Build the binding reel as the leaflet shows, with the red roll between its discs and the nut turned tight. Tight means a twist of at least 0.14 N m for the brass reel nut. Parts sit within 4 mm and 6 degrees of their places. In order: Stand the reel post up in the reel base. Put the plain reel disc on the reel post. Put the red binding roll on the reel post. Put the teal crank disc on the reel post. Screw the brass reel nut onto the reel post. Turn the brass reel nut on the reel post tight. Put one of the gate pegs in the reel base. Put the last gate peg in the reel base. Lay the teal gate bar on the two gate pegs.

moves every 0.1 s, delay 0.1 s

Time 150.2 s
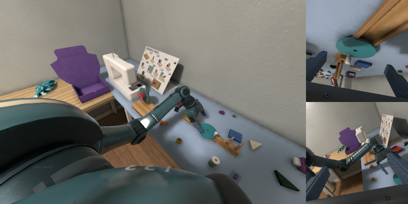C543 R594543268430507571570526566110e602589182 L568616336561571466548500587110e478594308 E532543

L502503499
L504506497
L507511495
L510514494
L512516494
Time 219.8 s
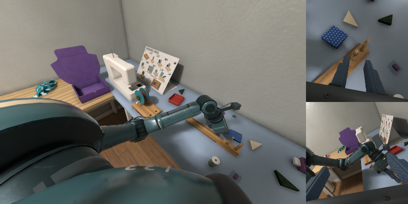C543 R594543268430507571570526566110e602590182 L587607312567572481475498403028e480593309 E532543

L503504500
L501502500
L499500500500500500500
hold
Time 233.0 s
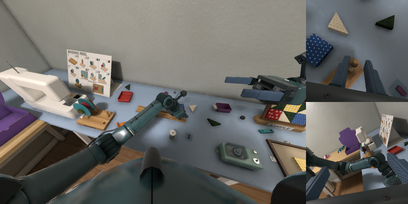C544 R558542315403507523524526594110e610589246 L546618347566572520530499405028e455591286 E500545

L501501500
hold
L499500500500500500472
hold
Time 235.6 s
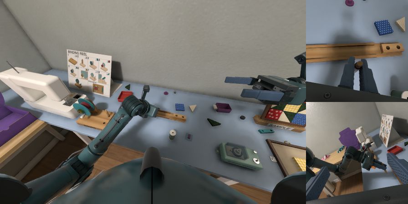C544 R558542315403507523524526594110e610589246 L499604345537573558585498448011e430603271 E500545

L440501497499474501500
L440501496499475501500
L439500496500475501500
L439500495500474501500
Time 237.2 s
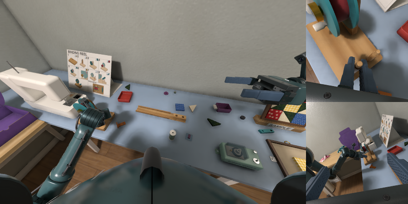C544 R558542315403507523524526594110e610589246 L423612337466574558585499552011e413608246 E500545

hold
hold
L500501500500499500500
L500503500
L500505500500499500500
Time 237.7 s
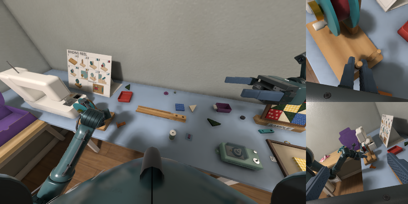C544 R558542315403507523524526594110e610589246 L423612337465574558585499552011e413608246 E500545

L500506500
L500506500
L500506500
L500507500500500500500
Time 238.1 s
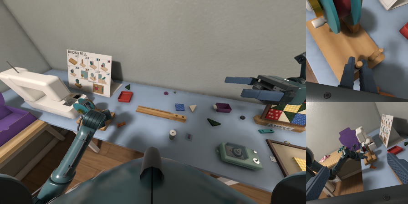C544 R558542315403507523524526594110e610589246 L423614337464573558585499553011e414608245 E500545

L500507500
L501507500
L501507500
L500508499
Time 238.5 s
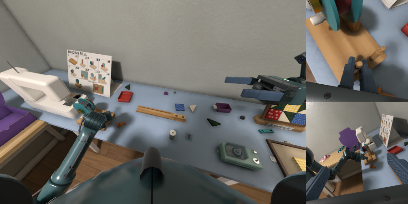C544 R558542315403507523524526594110e610589246 L423616337464573558585499553011e414608244 E500545

L500508499
L500509500
hold
L500504500
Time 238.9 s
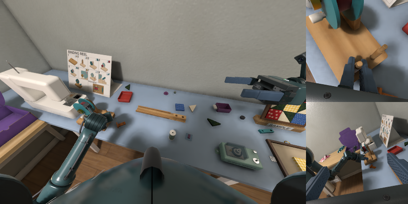C544 R558542315403507523524526594110e610589246 L423618337464573559585499553011e414608243 E500545

L501502500
hold
L501501500
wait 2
L500501500499500500517
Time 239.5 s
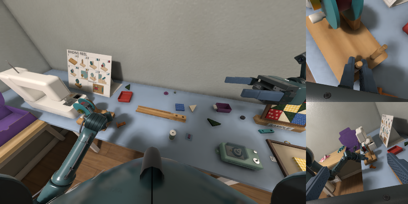C544 R558542315403507523524526594110e610589246 L423618337464573558585499553011e414608243 E500545

hold
L500500500
hold
hold
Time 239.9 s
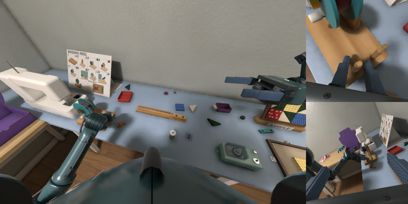C544 R558542315403507523524526594110e610589246 L423618337464574557585500553028e414608243 E500545

hold
L502497497
L505494493
L510488488501501499500
L516483487502502498500
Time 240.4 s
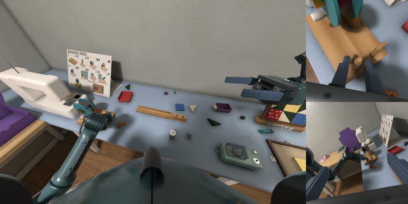C544 R558542315403507523524526594110e610589246 L424616335464574558585499553028e414609242 E500545

L525478492504505496500
L532475499506508494500e506502505
L535476507507511491500e505501509
L533480513508511490500
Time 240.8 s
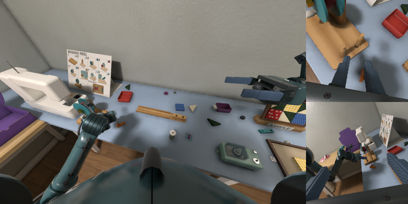C544 R558542315403507523524526594110e610589246 L436607332475571566589489545028e417609243 E500545

L526485513506509492500
L518490509504507495500
L508496505
L502499501501501499500
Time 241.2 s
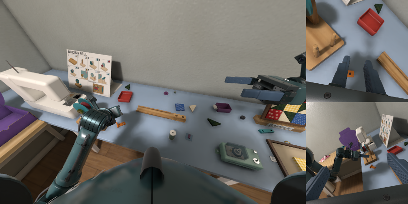C544 R558542315403507523524526594110e610589246 L446601337491567573592477532028e419610246 E500545

hold
hold
hold
B500498499
B500494497
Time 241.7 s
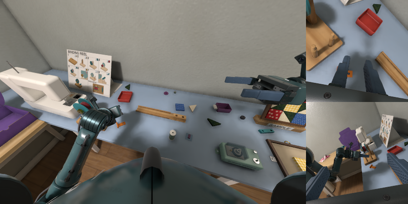C544 R558542315403507523524526594110e610589246 L446601337491567574592477532028e419610246 E500545

B501490494
B501486492
B501482490
B501478488
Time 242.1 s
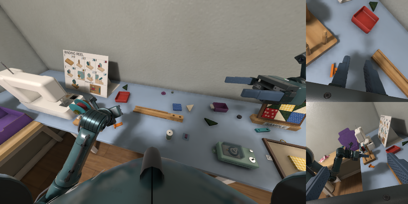C544 R558542315403507523524526594110e610589246 L446601337491567574592477532028e419610246 E500545

L501500500 B502475486
B502472485
B502469483
B502467482
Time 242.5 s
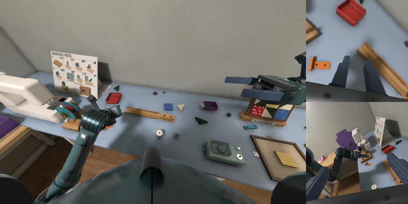C544 R558542315403507523524526594110e610589246 L446601337491567574592477532028e420610246 E500545

B502465480
B502464480
B502462479
B502462479
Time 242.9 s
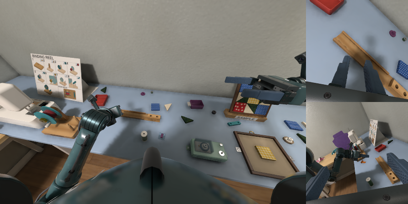C544 R558542315403507523524526594110e610589246 L446601337491567574592477532028e420610246 E500545

B502462478
B502461478
B502462479
B502463480
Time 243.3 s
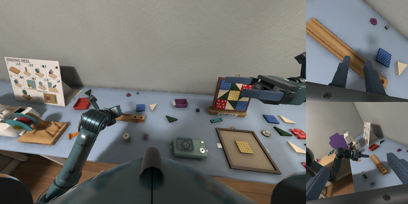C544 R558542315403507523524526594110e610589246 L446601337491567574592477532028e420610246 E500545

B502465480
B502467482
B501469483
B501472484
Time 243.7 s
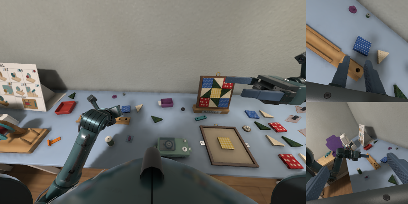C544 R558542315403507523524526594110e610589246 L446601337491567574592477532028e419610246 E500545

B501475486
B502479488
B502482490
B501486492
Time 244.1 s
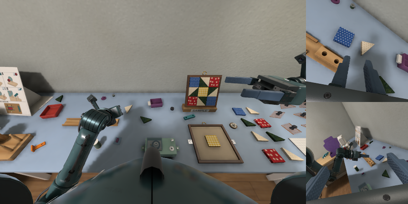C544 R558542315403507523524526594110e610589246 L446601337491567574592477532028e419610246 E500545

B500490495
B500494497
hold
hold
